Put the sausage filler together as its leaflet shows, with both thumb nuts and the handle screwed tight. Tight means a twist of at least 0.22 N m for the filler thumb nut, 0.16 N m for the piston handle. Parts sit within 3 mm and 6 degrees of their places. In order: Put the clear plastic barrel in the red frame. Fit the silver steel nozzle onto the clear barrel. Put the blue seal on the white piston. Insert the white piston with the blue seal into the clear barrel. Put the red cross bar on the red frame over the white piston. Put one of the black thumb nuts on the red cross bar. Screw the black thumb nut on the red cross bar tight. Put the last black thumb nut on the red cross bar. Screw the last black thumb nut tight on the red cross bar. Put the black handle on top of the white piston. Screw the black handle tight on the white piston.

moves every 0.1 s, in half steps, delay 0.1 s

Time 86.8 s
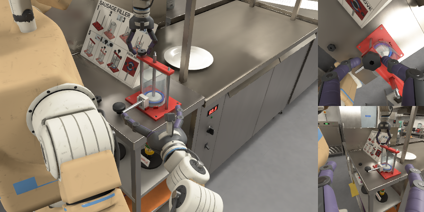C538 R499624401469507595595503531126t500426646i500574647e497633286 L486640515500600500598500522038t500528646i500473647e434556514

L498498499502382501500e507498495
L498498499500384500500
L498496499501384498500e503498497
L496498499500382500500
L497496497500384500500e505496494
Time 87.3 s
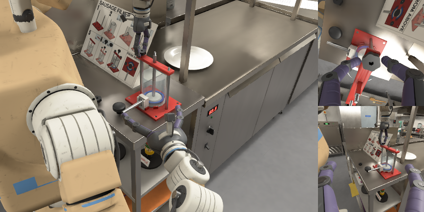C538 R499625401469507595595503531126t500426646i500574647e497633286 L486640515499600500515500599038t500528646i500473647e434556514

L498498499500384500500
L498498499500384500500e505500497
L498498499500386500500e504500498
L498496499501384498500e504498498
L497498500501382498500e504500498
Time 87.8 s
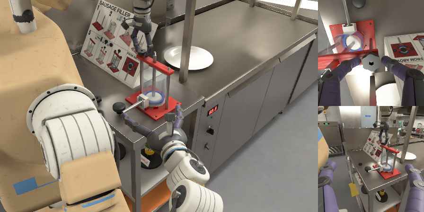C538 R499624401469507595595503531126t500426646i500574647e498633286 L487640515499600500427499569038t500528646i500473647e435555513

L497498500500382500500
L497498500500384500500e504502498
L497498500500384500500
L498496499501390498500e503496497
L497498497501432498500
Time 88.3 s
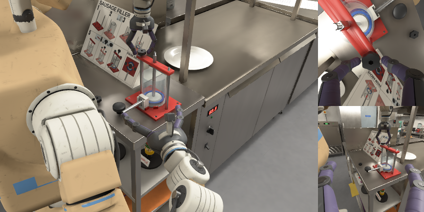C538 R499624401469507595595503531126t500426646i500574647e497633286 L486640515499600500409499459038t500528646i500473647e435556513

hold
hold
hold
L497498500498504499500t500488500i500511500
L497498500498510499500t500496499i500505499
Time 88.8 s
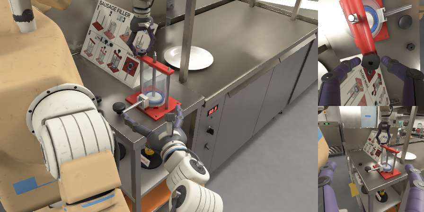C538 R499624401469507595595503531126t500426646i500574647e497633286 L486640515499600500414500449037t500527646i500473647e435555513

L497498500500524500500t500496500i500504500
L498498499500544500500t500495498i500506498
L498496499500574500500t500490497i500514496e506486490
L497496497500602500500t500486495i500520493
L497496497500614500500t500486495
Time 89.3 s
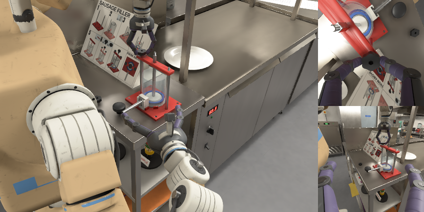C538 R499625401469507595595503531126t500426646i500574647e497633286 L486640515500600500400500502027t500522646i500478646e434553512

L497496497500614500500i500519493
L497496497500616500500e505498497
L497496497500616500500
L497496497500618500500e504502498
L497496497500614500500
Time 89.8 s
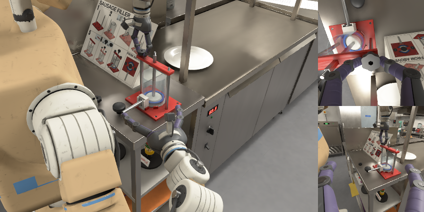C538 R499624401469507595595503531126t500426646i500574647e497633286 L486640515500600500445500584026t500521646i500478646e434552512

L497496497500614500500e506504500
L495496496500614500500
L495496496500616500500e504502498
L494496498502616501500
L494496498502614501500e506506500
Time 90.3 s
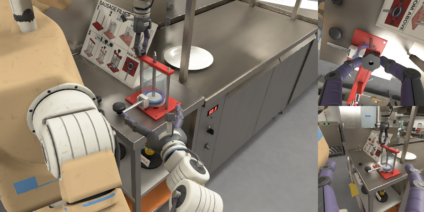C538 R499625401469507595595503531126t500426646i500574647e497633286 L486640515500600500556500583026t500522646i500479646e434552511

L496496499500616500500
L496496499500614500500e504506501
L496496499500618500500
L496496499500618500500e504502498
L496496499500614500500
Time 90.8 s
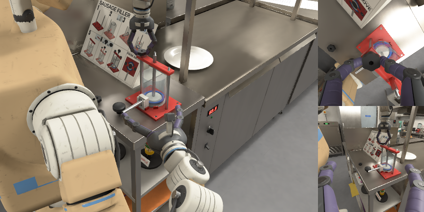C538 R499624401469507595595503531126t500426646i500574647e497633286 L486640515500600500600500500026t500522646i500479646e434552512

L496496499500614500500e504502498
L496496499500618500500
L497496500500618500500e506504500
L497496500500614500500
L497496500500616500500
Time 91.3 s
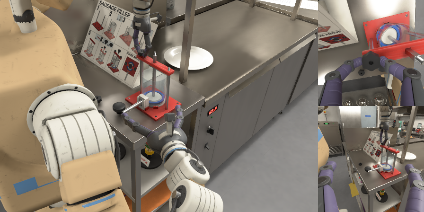C538 R499624401469507595595503531126t500426646i500574647e497633286 L486640515500600500548500412026t500522646i500479646e434552512

L497496500500608500500
L497496500500568500500
L496496499500526500500
L496496499500504500500
hold
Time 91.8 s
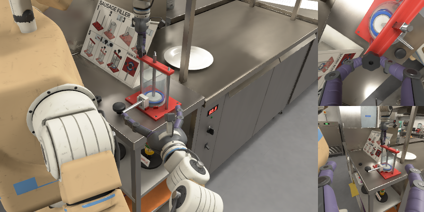C538 R499625401469507595595503531126t500426646i500574647e497633286 L486640515500600500487500401026t500522646i500479646e435550510

Lt500489496i500514495
L497496500500498500500t500496499i500505499
L497496500500494500500t500501500i500499500
L496496499500480500500t500503500i500497500
L496498499500462500500t500505500i500495500
L498498499500430500500
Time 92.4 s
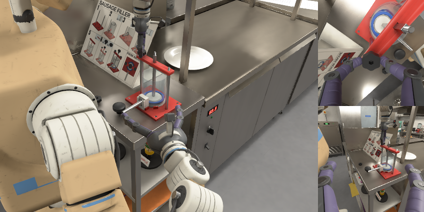C538 R499624401469507595595503531126t500426646i500574647e497633286 L486640515499600500494500400030t500524646i500477647e435550510

L498498499500400500500t500502500
L498498499501386498500
L496498499501382498500
L496498499500382500500t500501500
L497498497500384500500e507510501
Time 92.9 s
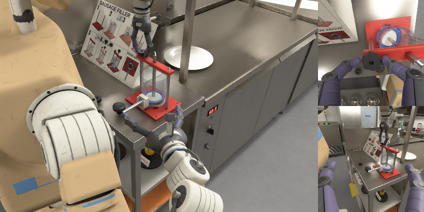C538 R499625401469507595595503531126t500426646i500574647e497633286 L486640515500600500573500432037t500527646i500473647e434554513

L498498499500384500500e508500497
L498496499500386500500
L497496497500384500500e505500497
L497498497500384500500
L498498499500384500500e507498495
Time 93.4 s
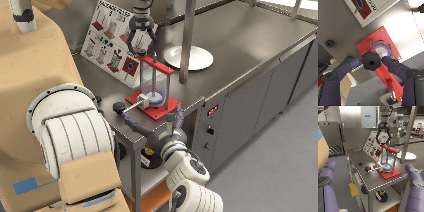C538 R499625401469507595595503531126t500426646i500574647e497633286 L486640515500600500594500533038t500528646i500473647e434556514

L498498499500384500500
L497498497500384500500e505498497
L496498499500382500500
L498496499500384500500e505500497
L498498499500386500500
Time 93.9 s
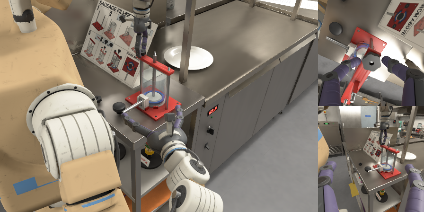C538 R499624401469507595595503531126t500426646i500574647e497633286 L486640515500600500514500599038t500528646i500473647e434556514

L498498499500384500500e507498495
L497498500500384500500
L498496499500382500500e507496495
L497498500500384500500
L498498499501382498500e504500498
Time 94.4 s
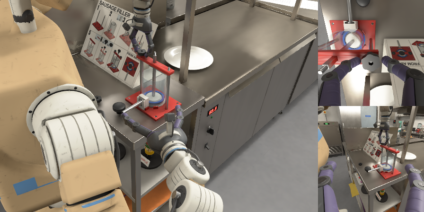C538 R499624401469507595595503531126t500426646i500574647e498633286 L486640515499600500420500560038t500528646i500473647e435556513

L497498500501386498500e503498497
L497496500500382500500e503498497
L496498499500390500500e504500498
L497498497500430500500
L498498499500474500500
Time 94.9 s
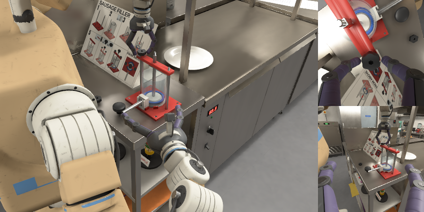C538 R499624401469507595595503531126t500426646i500574647e497633286 L486640515499600500412499453038t500528646i500473647e435555513

hold
hold
L496496499500502500500t500494500i500506500
L496496499500504500500t500498500i500502500
L497498497500506500500t500494499i500509498
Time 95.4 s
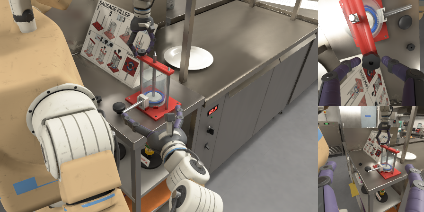C538 R499624401469507595595503531126t500426646i500574647e497633286 L486640515499600500414499449037t500527646i500474647e435556513

L498498499500516500500t500495500i500505500
L498498499500556500500i500500501
L497498497500596500500t500499500i500502500
L497498497498616499500t500494497i500510496e502480489
L497498500498618499500t500490496i500519493e502486491
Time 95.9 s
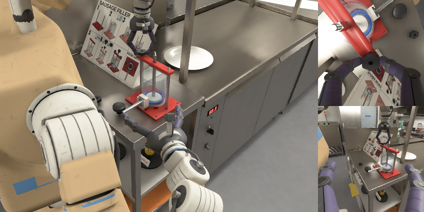C538 R499624401469507595595503531126t500426646i500574647e497633286 L486640515499600500401499488029t500522646i500477647e435554513

L497498500500620500500t500488495i500520492
L497496497500620500500t500488496i500520493e504502498
L497496497500620500500t500488496
L497496497500620500500e503502500
L497496497500622500500
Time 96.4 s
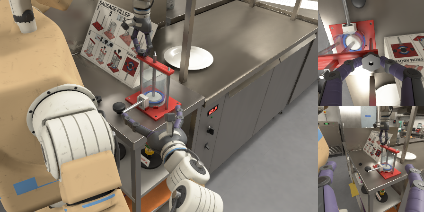C538 R499625401469507595595503531126t500426646i500574647e498633286 L486640515499600500443500582026t500522645i500479646e435552511

L497496497500622500500e503504500
L497496497500620500500
L496496499500620500500e503502500
L496496499500618500500
L497498497500622500500e506502500
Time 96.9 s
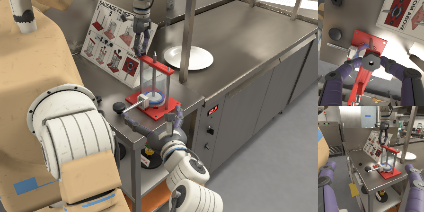C538 R499624401469507595595503531126t500426646i500574647e497633286 L486640515500600500559500581026t500522646i500479646e434552512

L497496497500618500500
L496496499500618500500e506504500
L496496499500620500500
L497498497499620502500e504504498
L497496497500620500500e506506500
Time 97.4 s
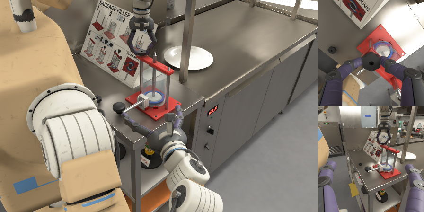C538 R499625401469507595595503531126t500426646i500574647e497633286 L486641515500600500600500495026t500522646i500479646e434552512

L496496499500618500500
L496498499500620500500e507502498
L496496499500618500500
L496496499500618500500
L496498499500610500500
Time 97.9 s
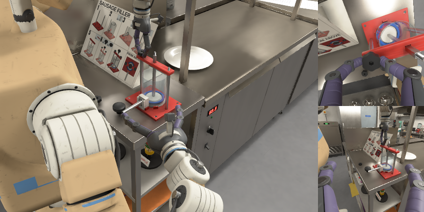C538 R499624401469507595595503531126t500426646i500574647e497633286 L487641515500600500539500408026t500522646i500479646e434552512

L496496499500572500500
L496496499
L496498499502504501500
hold
hold
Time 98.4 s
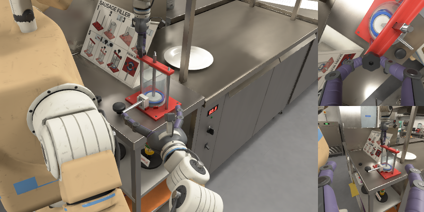C538 R499624401469507595595503531126t500426646i500574647e497633286 L487641515500600500487500401026t500522646i500479646e435550510

L496496499500498500500t500490497i500515495
L496496499500494500500t500497499i500505498
L496496499500480500500t500501500i500499500
L496498499500460500500t500503500i500497500
L496498499500428500500t500505500i500496500
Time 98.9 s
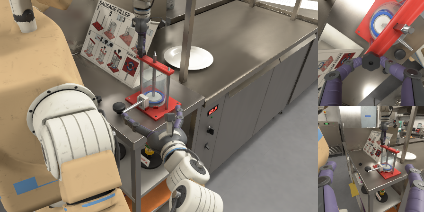C538 R499624401469507595595503531126t500426646i500574647e497633286 L486640515499600500493500400028t500523646i500478647e435550510

L497498500500400500500
L497498500501386498500t500502500
L498498499501384498500i500498500
L497498497500382500500
L497498497500384500500e504510501
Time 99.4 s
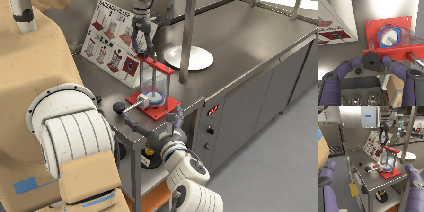C538 R499624401469507595595503531126t500426646i500574647e497633286 L486640515500600500573500432037t500527646i500474647e434554513

L498496499500386500500t500501500
L497496497500386500500e504500498
L496498499500382500500
L498498499502384501500e504502498
L498498499500384500500e507498495
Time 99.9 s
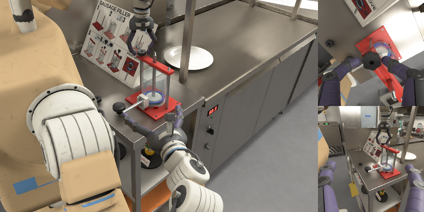C538 R499624401469507595595503531126t500426646i500574647e497633286 L486640515500600500595500533038t500528646i500473647e434556514

L498496499501384498500e505498497
L496498499500384500500e505498497
L497498497500384500500
L498498499500382500500e505502497
L497498500500384500500
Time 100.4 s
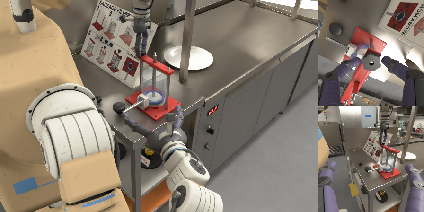C538 R499624401469507595595503531126t500426646i500574647e497633286 L486640515500600500515500599039t500528646i500473647e434556514

L498496499500382500500e505498497
L498498499500384500500
L498498499501382498500e505498497
L497498500500382500500
L498496499500384500500e504496495
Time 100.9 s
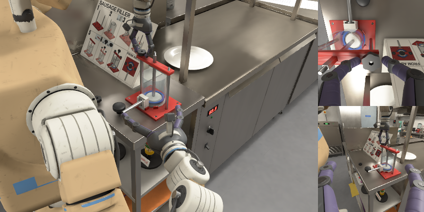C538 R499625401469507595595503531126t500426646i500574647e497633286 L486641515499600500420499560039t500528646i500473647e435556514

L497498500500384500500
L497498500501386498500e503498497
L496498499501392498500
L497496497500432500500
L498498499500474500500
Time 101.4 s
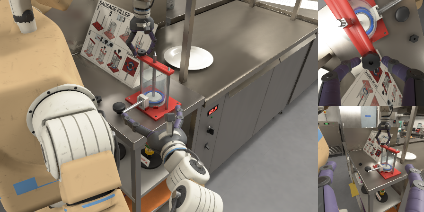C538 R499625401469507595595503531126t500426646i500574647e498633286 L486640515499600500409500459039t500528646i500473647e435556513

L498498499e503494497
hold
hold
L496498499500504500500t500495500i500506500
L497498500500508500500t500489500i500512500
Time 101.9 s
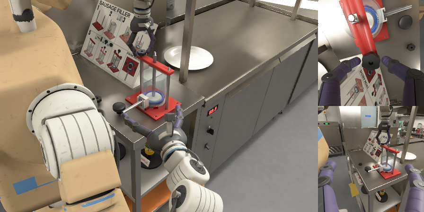C538 R499624401469507595595503531126t500426646i500574647e497633286 L486640515499600500414500449038t500528646i500473647e435556513

L497498500500514500500t500489500i500513500
L498498499500524500500t500494500i500502499
L497498497500556500500t500491496i500515493
L498500499500590500500t500482492i500529486
L498498499500606500500t500476488i500539479e503486490
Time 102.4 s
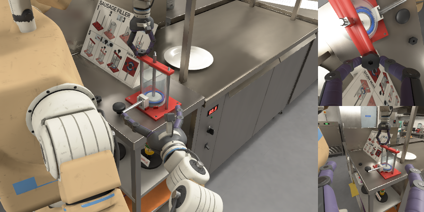C538 R499624401469507595595503531126t500426646i500574647e497633286 L486640515499600500404499471029t500522647i500477647e435555513

L497496497500610500500i500537481
L497496497500610500500t500475489i500537481
L497496497499608502500t500476489
L497496497499608502500e504506501
L497496497500610500500
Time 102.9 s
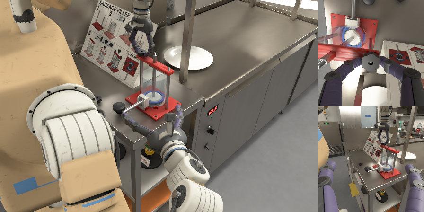C538 R499624401469507595595503531126t500426646i500574647e497633286 L486641515499600500424499565026t500521645i500478646e435552511

L497496497500612500500e502504501
L495496496500608500500
L495496496500608500500e503504500
L495496496500610500500
L494496498499610502500e506504500
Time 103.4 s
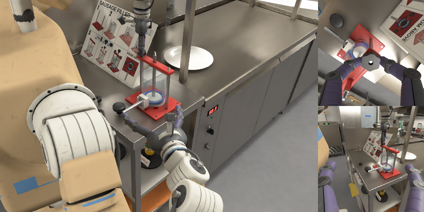C538 R499625401469507595595503531126t500426646i500574647e497633286 L487641515500600500515500599026t500521645i500479646e434553512

L494496498500608500500
L496496499500610500500e504502498
L496496499500608500500
L496496499500608500500e505500497
L496496499500610500500
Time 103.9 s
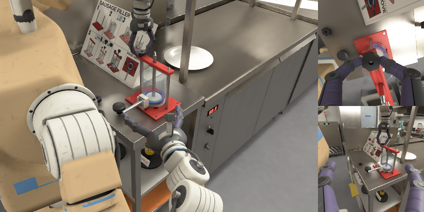C538 R499625401469507595595503531126t500426646i500574647e497633286 L487641515500600500592500539026t500522645i500479646e434552512

L496496499500608500500e506504500
L496496499500610500500
L496496499500612500500e506506500
L496496499502606501500
L496496499500596500500e505500497
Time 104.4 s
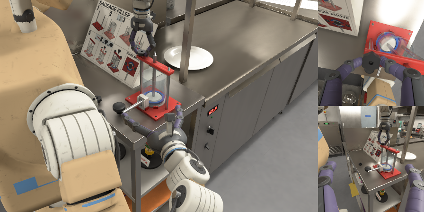C538 R499625401469507595595503531126t500426646i500574647e497633286 L486641515500600500581500442026t500522645i500479646e434552512

L496496499500580500500e504506501
L496496499500562500500
L496496499500548500500
L497496500500528500500
L497496500
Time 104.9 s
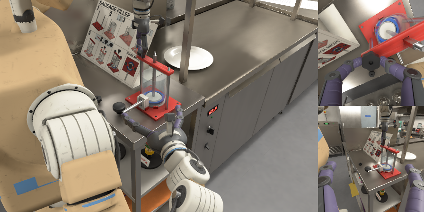C538 R499624401469507595595503531126t500426646i500574647e497633286 L486641515500600500527500404026t500522645i500479646e434552512

hold
hold
Lt500486495i500520493
L497496500500502503500t500499500i500501500
Lt500502500i500498500
L498494499501502498500t500504500i500496500
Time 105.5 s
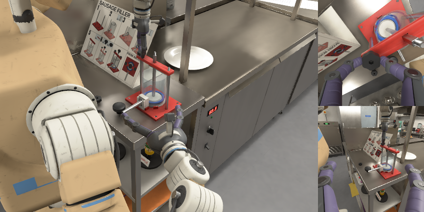C538 R499624401469507595595503531126t500426646i500574647e497633286 L486641515498600500523500403029t500524646i500478647e435552511

L496478499501500496500t500508500i500491500
L492462501501492496500t500508500i500491500
L476456503506470490500t500504500i500494500
L459464507513448482500i500498500
L450478515512428474500
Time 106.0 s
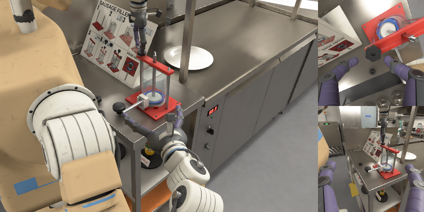C538 R499625401469507595595503531126t500426646i500574647e497633286 L483634516505600504538502407047t500532646i500468647e430549512

L449494519509416471500
L450510521502410470500
L453524518498408469500
L455534512492410472500
L458540506485408474500e461532514
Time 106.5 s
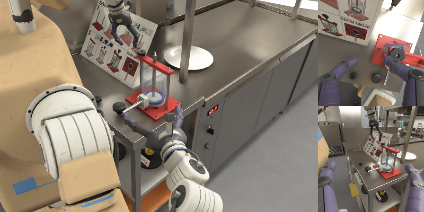C538 R499624401469507595595503531126t500426646i500574647e498633286 L471636521522596519591487461047t500532646i500468647e408555521

L457548500480406477500
L457556495476408482500
L455566485472410489500
L451574477471408494500
L448580466470410501500
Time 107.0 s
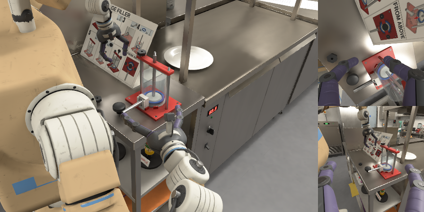C538 R499624401469507595595503531126t500426646i500574647e498633286 L460652520520596518584473547047t500532646i500468647e400565525

L447584457471416506500
L445586447474422509500e512550508
L445582445477434512500e515554505
L451568450482450511500e510546503
L460554455489464509500e509538502
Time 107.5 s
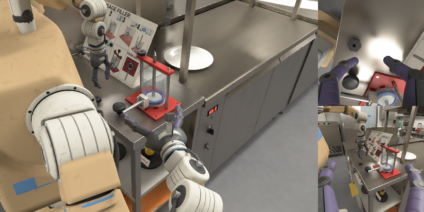C538 R499624401469507595595503531126t500426646i500574647e498633286 L445675508504600505533494594047t500532646i500468647e402577527

L472538465492476506500e506528502
L483522477495486503500e503518500
L491508489
hold
L497498497500500500500
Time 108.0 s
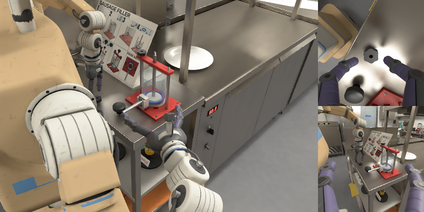C538 R499624401469507595595503531126t500426646i500574647e498633286 L440682501500600500518500598046t500532646i500468647e403584527

hold
L498500499
L501510498
L501520498
L500524497
L498522499
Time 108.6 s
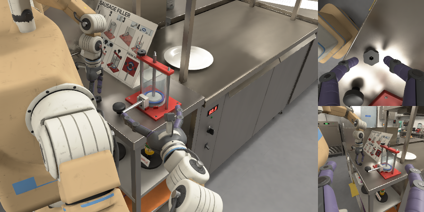C538 R499624401469507595595503531126t500426646i500574647e498633286 L440686501499600500518500598046t500532646i500468647e404585527

L498518499
L498514499
hold
hold
hold
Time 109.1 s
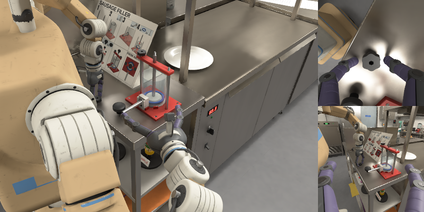C538 R499624401469507595595503531126t500426646i500574647e498633286 L440690501499600500518500598046t500532646i500468647e406588527

hold
hold
L500498497
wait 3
Lt500488500i500512500
L498496499
Lt500488500i500513500
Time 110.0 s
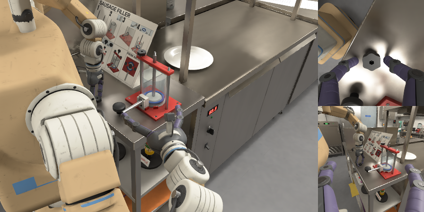C538 R499624401469507595595503531126t500426646i500574647e498633286 L440690501499600500518500598042t500529646i500470647e406588527

Lt500498499i500504498
Lt500494498i500511496
Lt500489496i500518493
L500488497501498498500t500487495i500519493
L503468497t500486495i500519493
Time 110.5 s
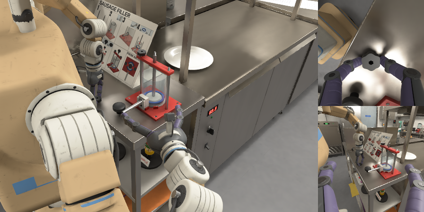C538 R499624401469507595595503531126t500426646i500574647e498633286 L440690501499600500518500598027t500522646i500478646e406588527

L523448498501492496500i500519493
L552436498502482494500
L576428494503472490500
L587422493505464485500e556456490
L592418492506456481500e554450489
